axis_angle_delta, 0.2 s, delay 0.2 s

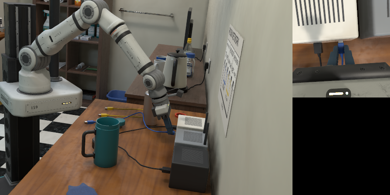R 659 353 55, 28 29 -92, 71 -70 0, 14. Base. Camera 1637 -554 627, -75 58 -31, 59 80 9

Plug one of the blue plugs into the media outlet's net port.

position: 0.7 0.9 0.0; rotation: 0.76 -0.65 -0.07 0.6; gripper: 0.0
base: 0.0 0.0 0.0
